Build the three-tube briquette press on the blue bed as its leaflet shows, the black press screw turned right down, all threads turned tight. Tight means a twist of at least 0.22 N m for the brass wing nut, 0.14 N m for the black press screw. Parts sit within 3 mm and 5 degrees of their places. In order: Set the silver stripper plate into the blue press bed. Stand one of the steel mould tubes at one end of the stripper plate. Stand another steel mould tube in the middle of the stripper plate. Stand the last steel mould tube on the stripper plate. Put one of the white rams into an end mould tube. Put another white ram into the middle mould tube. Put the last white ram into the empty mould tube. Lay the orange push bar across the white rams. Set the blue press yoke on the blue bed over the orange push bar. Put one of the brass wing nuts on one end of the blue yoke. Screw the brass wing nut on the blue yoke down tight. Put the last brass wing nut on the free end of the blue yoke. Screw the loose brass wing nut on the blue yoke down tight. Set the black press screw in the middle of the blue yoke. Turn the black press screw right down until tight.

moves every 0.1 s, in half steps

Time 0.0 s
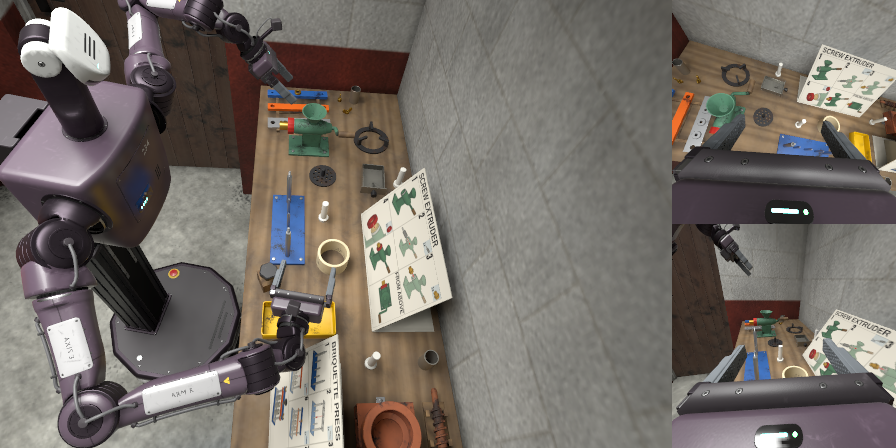C556 R511721359519507598597487482110e419710275 L494692479568573496513483402110e389665521

R498498499 L498498499
B499502506
B495508521
L495500503 B491514538
B489518548
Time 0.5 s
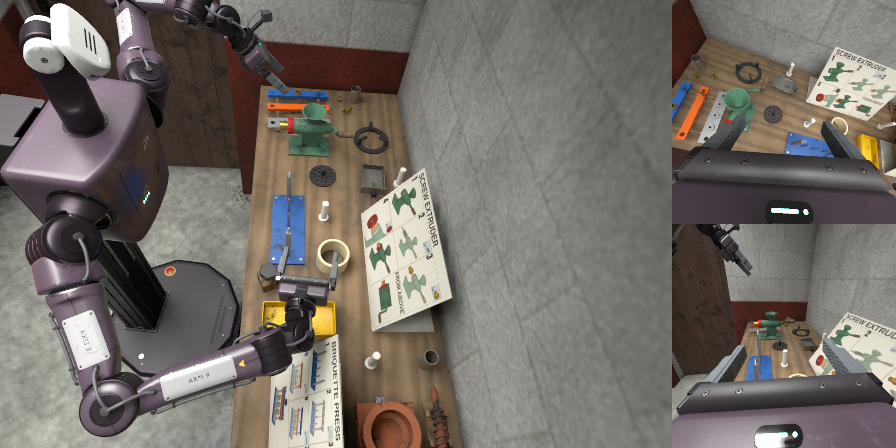C556 R512721373511507599599487490110e425710281 L485692491568574502521484404110e379665525

B489519549
B491516541
B495509524
hold
hold
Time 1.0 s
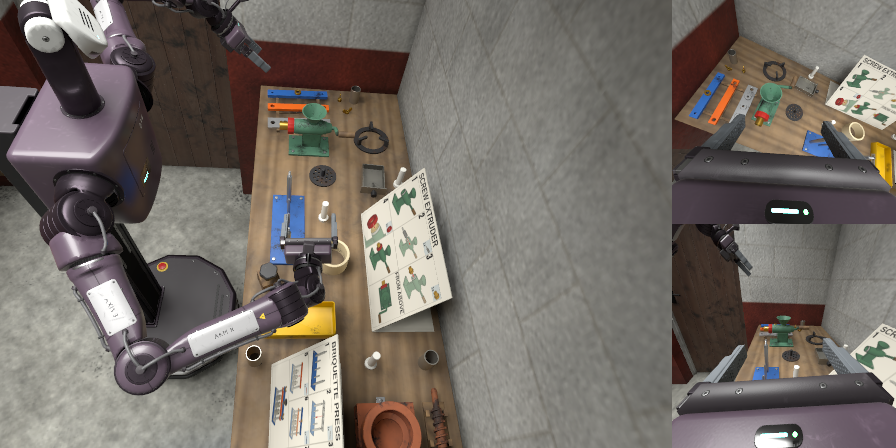C556 R511721394501507600599487500110e436710295 L472693509567573509531483406110e361665531

hold
hold
hold
hold
hold
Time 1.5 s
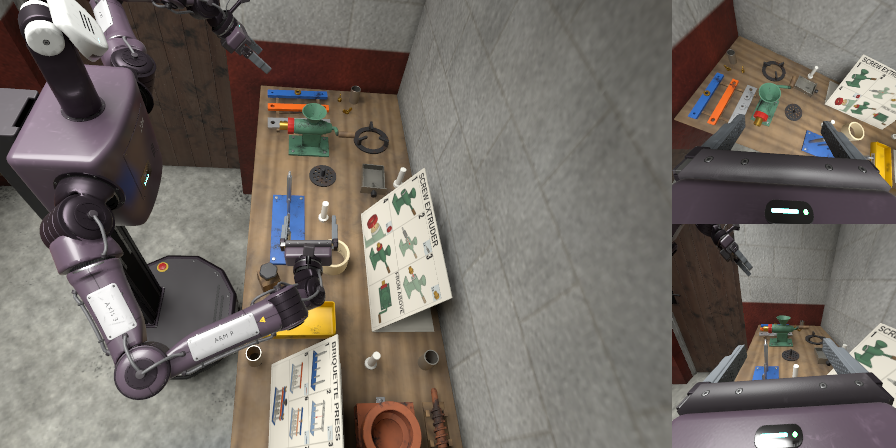C556 R511721393501507600599487500110e436710294 L472692508567573509531483406110e361665530

hold
hold
hold
R489508492497506496500 L503516511500502504464e502484496
R481522481494514495500 L511538526497504510500e503476495
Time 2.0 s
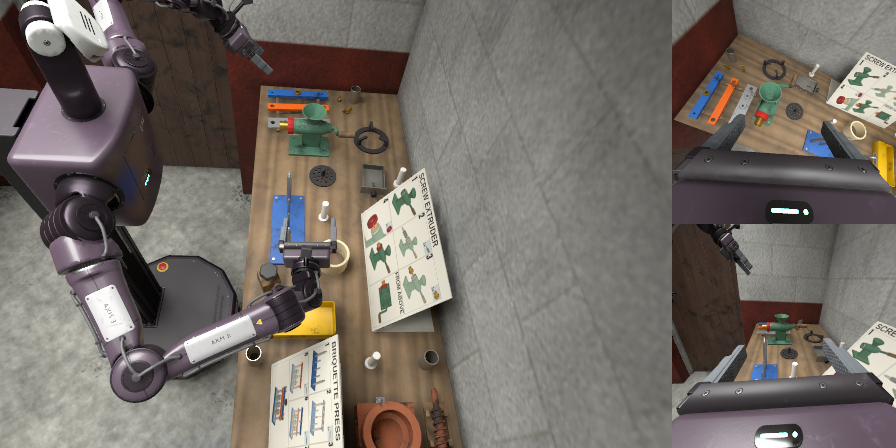C556 R510723392505509600599486497110e434710293 L473695510565575508530484406110e361664530

R475534471490522493500 L516556538496506516500e522482505
R471542465488526493500 L523568546496508520500e546488515
R469546461485528494500 L529576552497508523500
R467548460484530496500 L529580556499508524500
R467548460483530498500 L528580558500508525500
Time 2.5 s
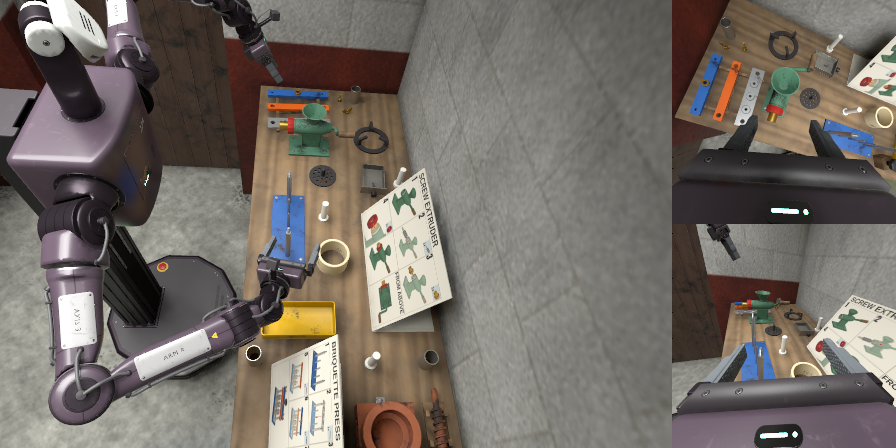C556 R502736381531521593594479473110e415703282 L481716524548588501526487404074e373661534

R465548459482528500500 L527580557500508525500e582524525
R465548459482528504500 L529580556500510525500e589548524
R466544462484528505500 L526574554500510525500e593586522
R477530474491520504500 L511552540500504518500e559558508
R489512487496510503500 L497526523e521500500
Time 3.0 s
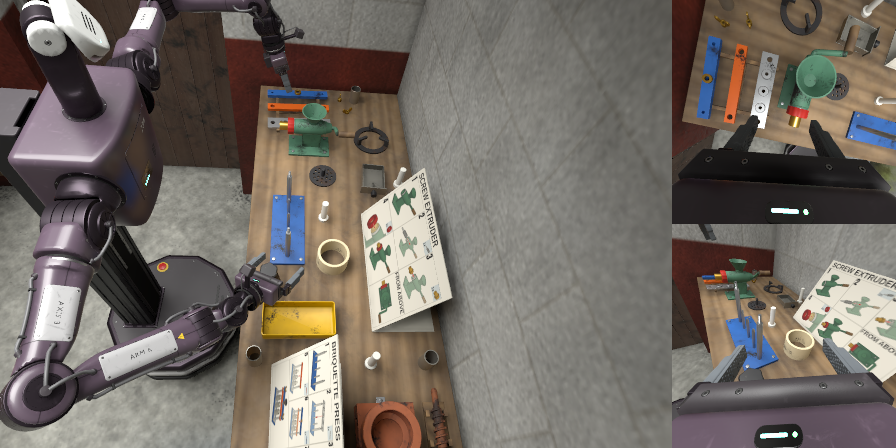C556 R495747373550535579587477455110e405686277 L487735538529596497522491403074e394674539

R491506491497504501500 L499508506503500504500e511468497
R491506491497504501500 L505504498504504502500e516464495
R493506492499504502500 L505510498501504503500
R495506493499504502500 L504508505501502503500
R494506495497504501500 L502510505501502503500
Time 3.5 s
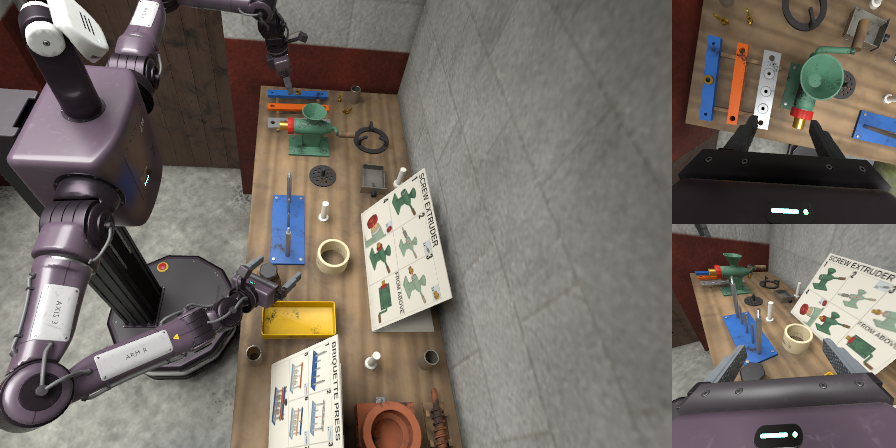C556 R494748371553537577585477452110e405683277 L489737539526597498520493402074e397666538

R492506494497504501500 L501510507501502503500
R493506492499504502500 L500508509498500504500
R493506492499504502500 L501508507498500504500
R493506492497504501500 L502510505501502503500
R492506494496504503500 L502508505501502503500e518474491
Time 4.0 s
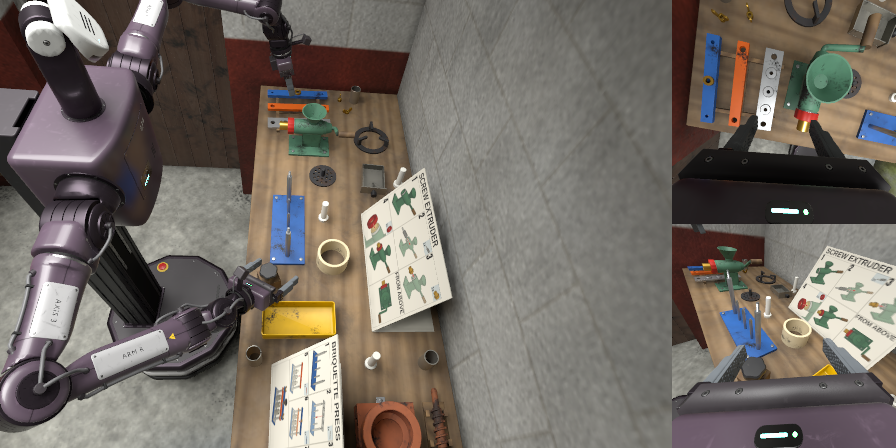C556 R492750369555539574583477450110e404681277 L490740541523597497518493402074e401661537

R492506494496504503500 L501508507501502503500
R493506492499506502500 L502510510501502503500
R484518483495512504500 L508528523502504510500e554462479
R475532471492520511500 L516552538502506517500e596448460
R470542462490526515500 L522566543503510520500e617472453
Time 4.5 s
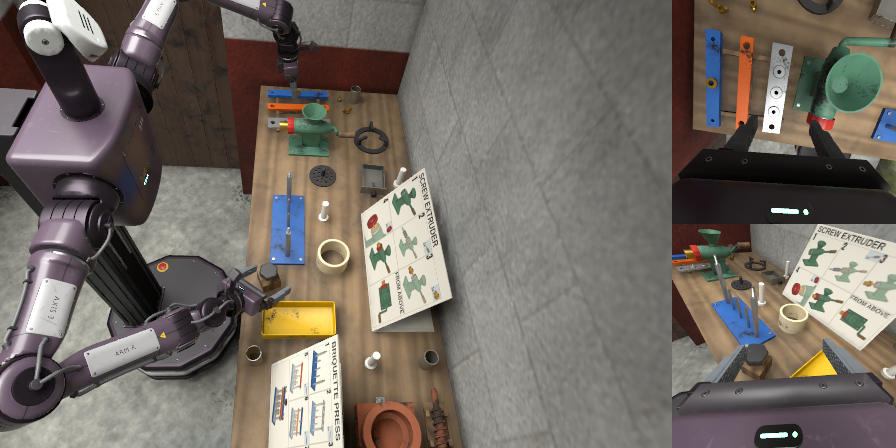C556 R488756364561547564578480441110e404676277 L493750548512599498515496401074e414652531

R466546457492530516500 L523576546505512521500
R461548454492534519500 L520580535504510518500
R456550454495536522500 L510580512503506511500
R455550456497534523500 L500574496503502504500
R457548457500534522500 L495562488
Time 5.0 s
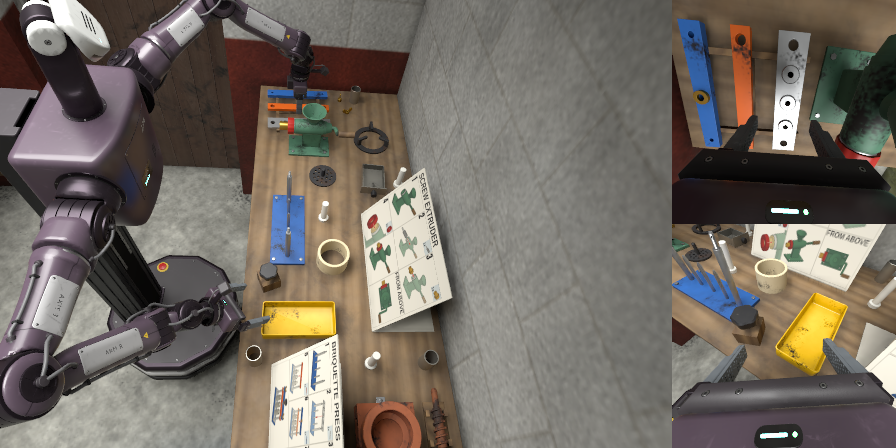C556 R478769353567562542560489421110e404672278 L497770553500600500509500400074e436660523

R461542462503532520500 L496546486
R469534468505526516500 L497530489
R479526475504518514500 L499516493
R484518483502514510500 L497506496
R489510492502508505500
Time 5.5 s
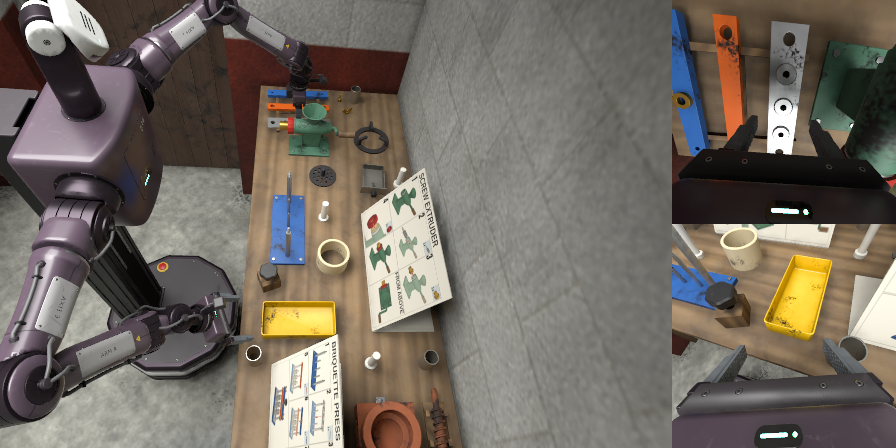C556 R471777345565570529542499409110e404673277 L497778551500600500509500400074e438664523

R493504496
R496500498
hold
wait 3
R496498498 L496496498
hold
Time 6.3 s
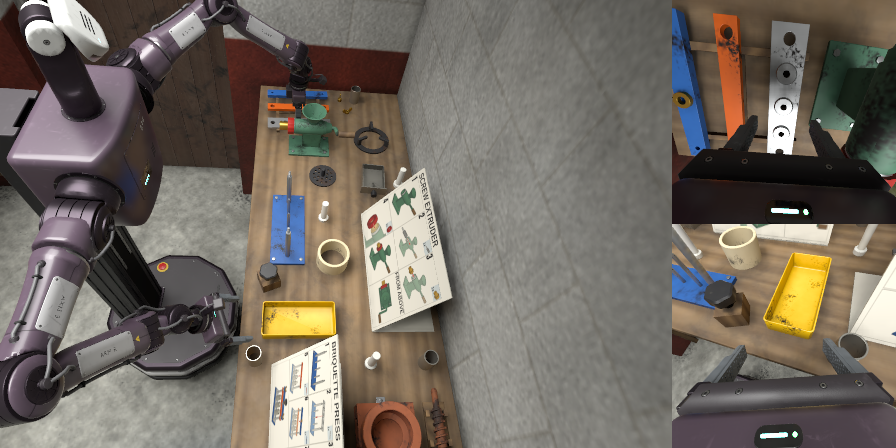C556 R471778345565571529541500409110e404672277 L497778551500600500509500400074e438664523

hold
hold
L498516499e519502485
L497532501e545494462
L496524500e548488455
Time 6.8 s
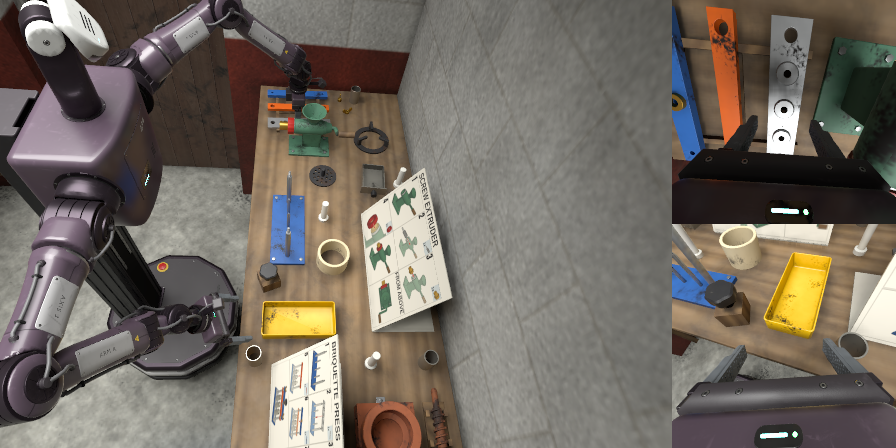C556 R470778345564571529541500409110e404672278 L497782551500600500509500400074e442663520

Le529490470
L496498498498500499500
L496498500
hold
hold
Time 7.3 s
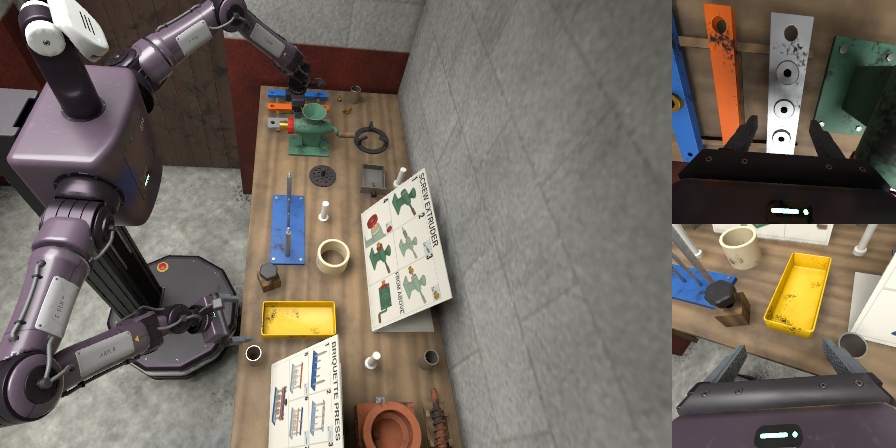C556 R470778345565571529541500409110e404672278 L496783551500600499509499400074e445662516

hold
hold
hold
L498484499
R497498501 L498472499502500501500e491488504
L498474499e491490504
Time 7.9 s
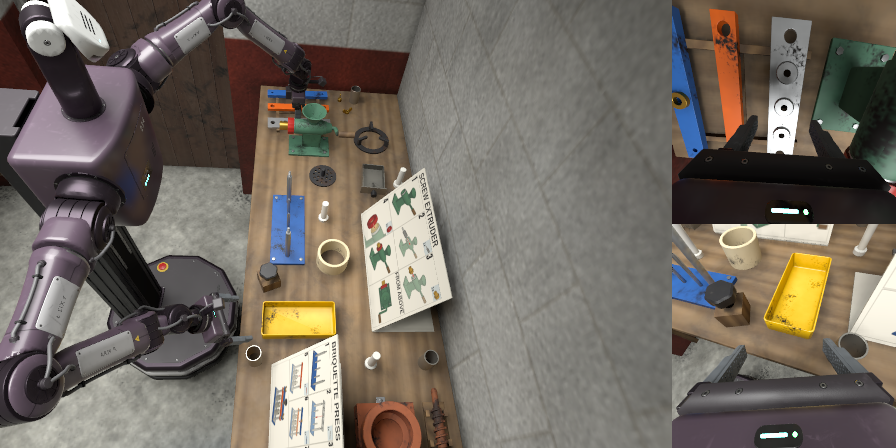C556 R470778345564571529541500409110e404672278 L496779551500600500509500400074e444660517

L498482499e498494499
Le503496495
L498496499
hold
hold
hold
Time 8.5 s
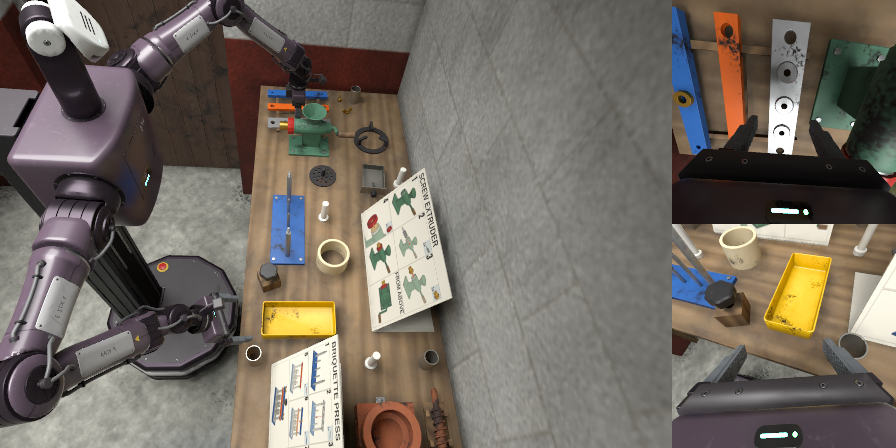C556 R470778345565571529541500409110e404672278 L496778551500600500509500400074e443658517

L496494500500500491500
L493490501501500485500
L487484500502500479500
L485482499504500471500
L485480499503500468500
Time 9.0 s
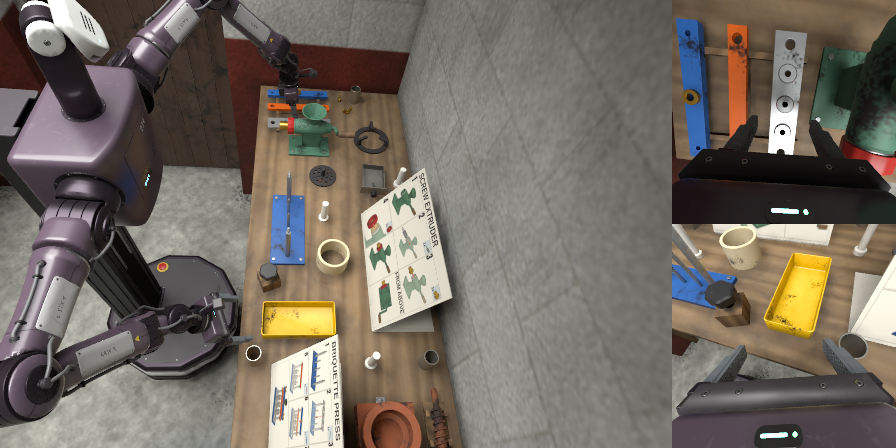C556 R470778345565571529541500409110e404672278 L494775551516599502509501400074e433652523

L486480497502500467500
L486482497502500467500
L486482497502500470500
L488484498503500477500
L490488497502500483500
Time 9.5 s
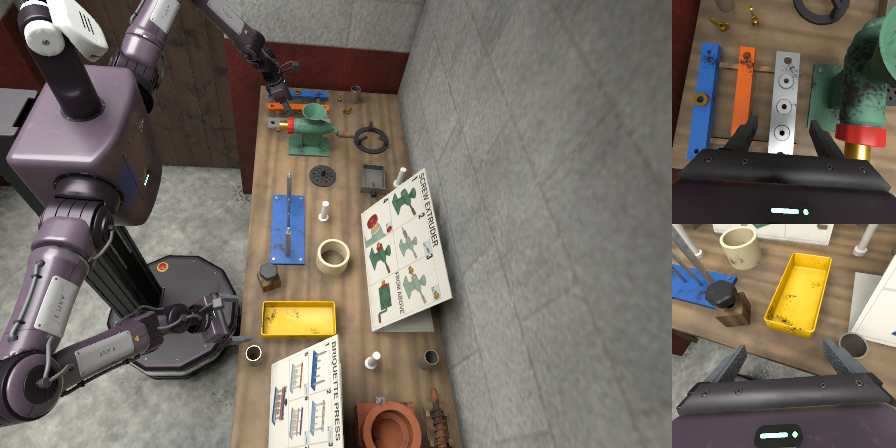C556 R470778345565571529541500409110e404672278 L491770551543590504509500400074e415649530

L495492497500500487500
L496494498500500491500
L496496498
hold
hold
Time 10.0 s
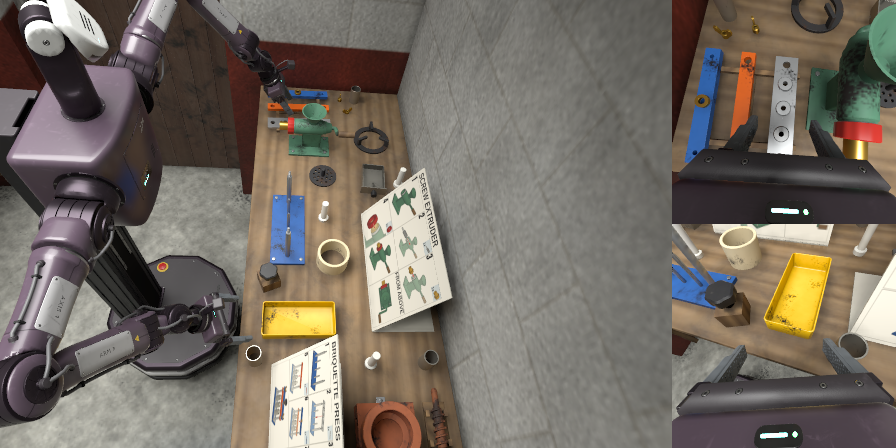C556 R470778345565571529541500409110e404672277 L490769551549587505509500400074e411649531

Le487508507
L497498501e471522516
Le459532522
Le458536521
Le461538518
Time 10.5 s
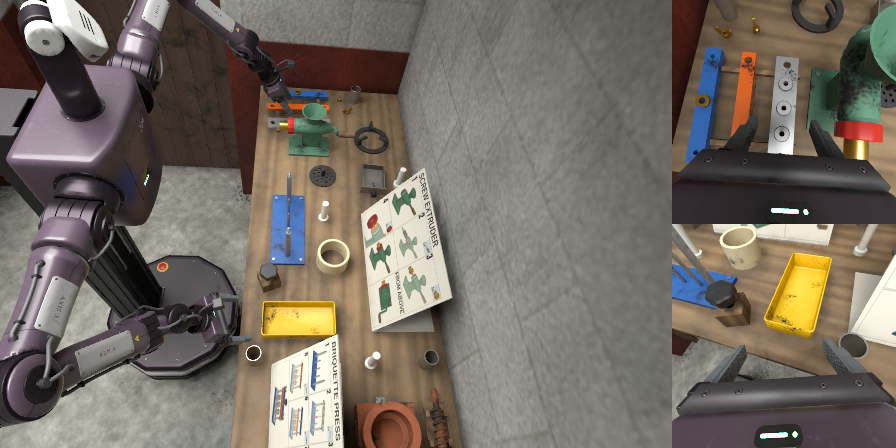C556 R470778345565571529541500409110e404672277 L490769551550587505509500400074e403655535

Le465538515
Le468538513
L496498498e472536510
Le473534508
Le483532507
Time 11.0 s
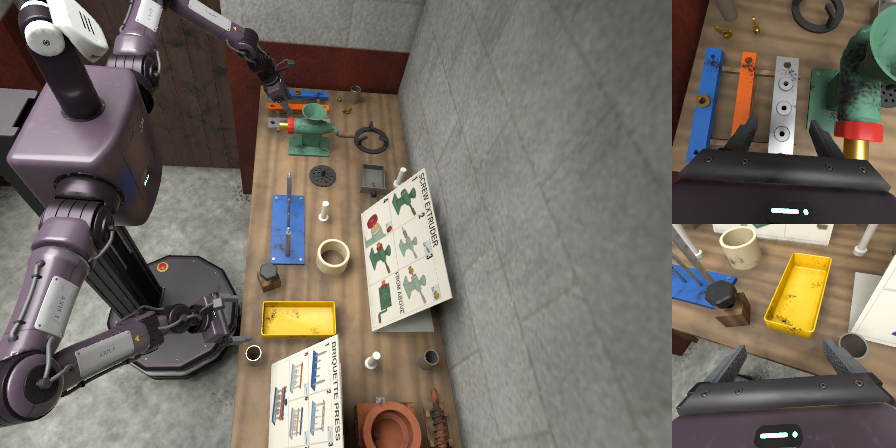C556 R470778345565571529541500409110e404672278 L490769551550587505509500400074e394665538

Le484528505
Le486526504
Le489524503
Le492522503
Le492522503
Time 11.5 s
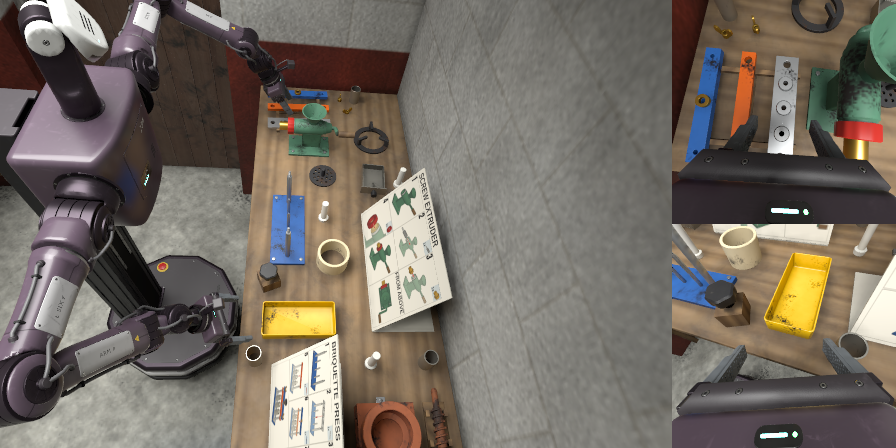C556 R470778345564571529541500409110e404672278 L490769551549587505509500400074e391671539

hold
Le495516502
hold
Le495514502
hold
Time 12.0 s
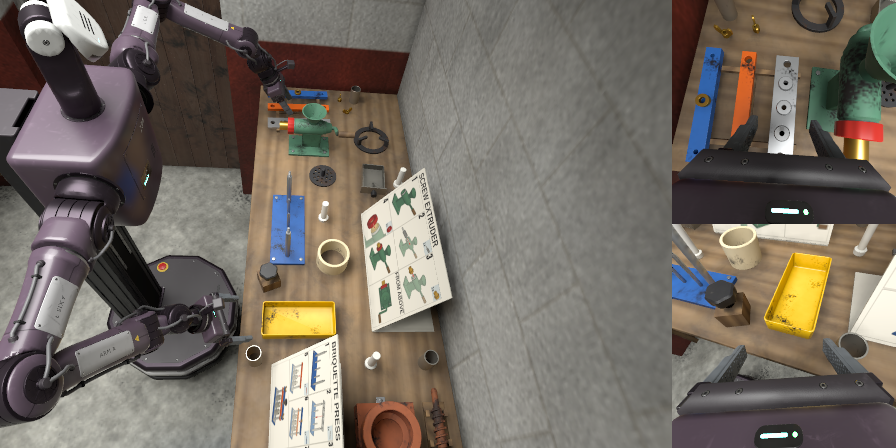C556 R470778345564571529541500409110e404672277 L490769551550587505509500400074e389675539

Le496514503
hold
Re498502499 Le497514501
hold
hold
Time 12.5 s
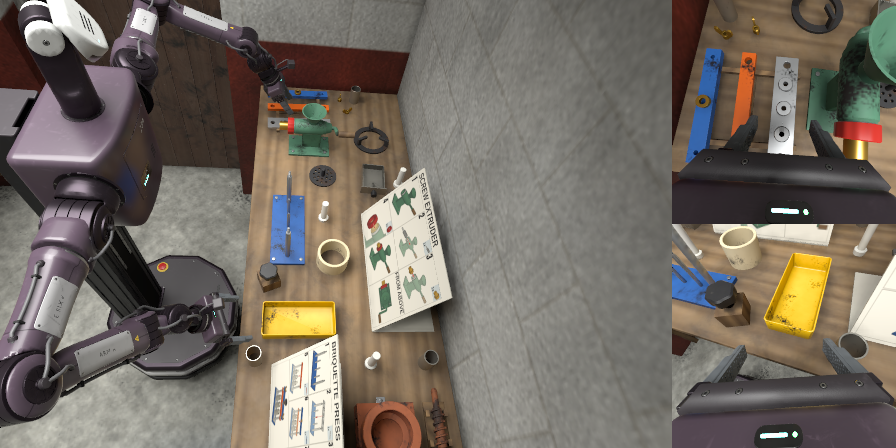C556 R470778345565571529541500409110e404672277 L490769551549587505509500400074e388677539

hold
L503504499499500506500
L505508498499500515500
L509512500498500521500
L512516502499500529500
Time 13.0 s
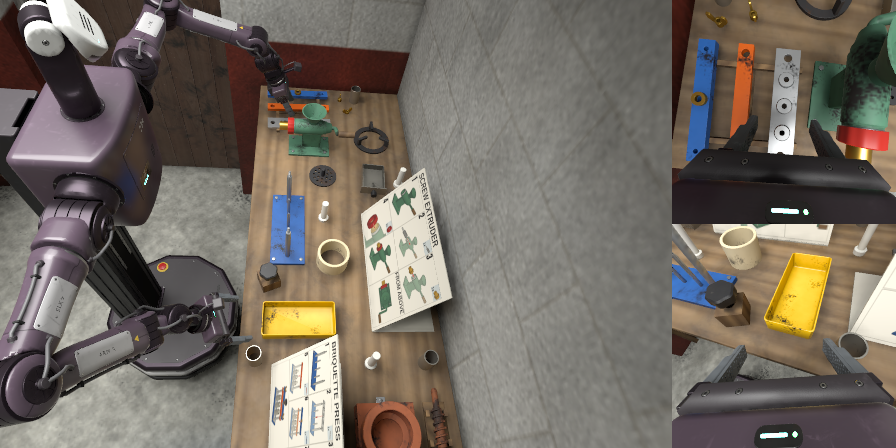C556 R470778345565571529541500409110e404673277 L492772551538593503509500400074e394681540

L513516500498500533500
L512516499497500532500e592528488
L510516498498500530500e592520480
L509512500499500529500
L507512499499500524500
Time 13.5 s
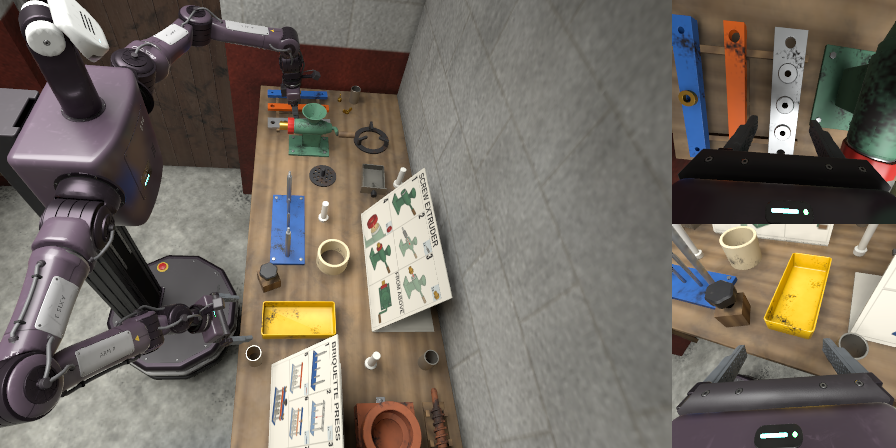C556 R470778345564571529541500409110e404672278 L496777551510600501509500400074e417688535

L505508498499500520500
L502504496500500513500
L501500498501500507500
hold
hold
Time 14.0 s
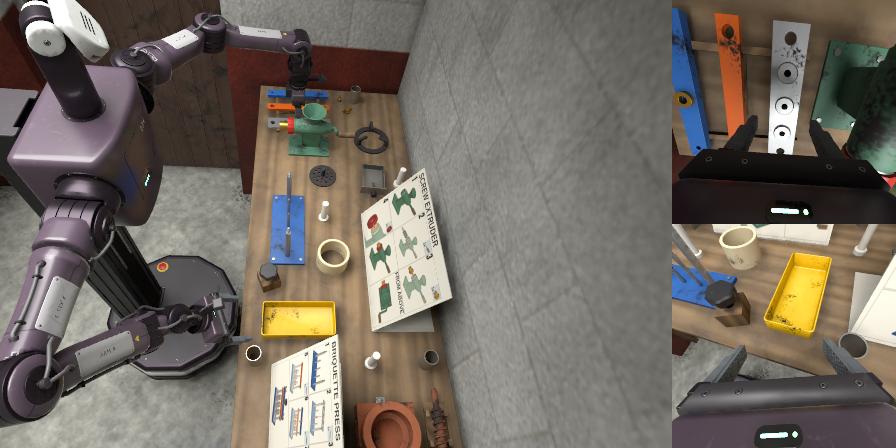C556 R470778345564571529541500409110e404672278 L496778551501600500509500400074e428690531

hold
hold
hold
L498516499499500502500
L498536499
L499544497
